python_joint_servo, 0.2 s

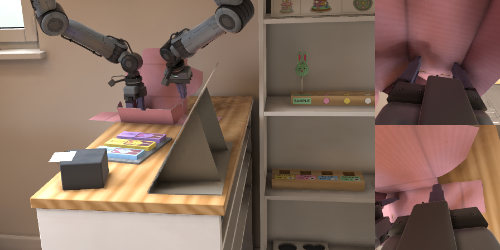R joints 18 28 -65 87 -2 -59 74, 455 -119 92, 48 -4 -88, -8 -100 0, 0. L joints 25 8 -54 53 -45 -54 -5, 410 64 14, 0 -1 -100, -100 8 0, 80. Torso joints 726. Base. Camera -1436 -648 534, 93 25 -28, 25 -97 -5
right.servo_j([0.322, 0.480, -1.141, 1.512, -0.035, -1.038, 1.287])
right.gripper.move(0.000)
left.servo_j([0.445, 0.136, -0.935, 0.922, -0.791, -0.935, -0.095])
left.gripper.move(0.080)
torso.move(0.726)
base.move(0.000, 0.000, 0.000)

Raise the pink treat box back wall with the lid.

right.servo_j([0.314, 0.491, -1.177, 1.510, 0.003, -1.019, 1.281])
left.servo_j([0.437, 0.138, -0.948, 0.909, -0.767, -0.920, -0.103])
torso.move(0.725)
